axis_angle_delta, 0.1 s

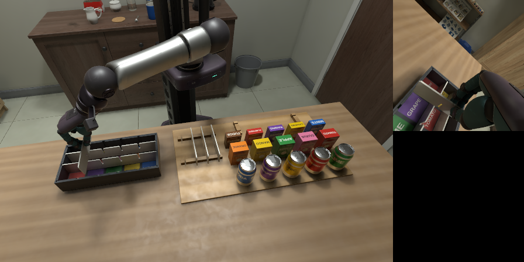R 370 -532 122, -8 -3 -100, -30 -95 5, 0, tips 15 38 124, 24 53 126, 6 52 125, -10 43 56, -22 42 51. Base. Camera 905 -419 623, -59 31 -74, 49 87 -3

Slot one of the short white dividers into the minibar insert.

position: -0.8 -2.6 -1.1; rotation: -0.93 -0.33 0.12 0.4; thumb: 0.1 0.7 -0.2; index: -0.1 -0.3 -0.1; middle: 0.0 -0.4 -0.2; ring: 0.0 0.0 0.0; little: 0.0 0.0 0.0
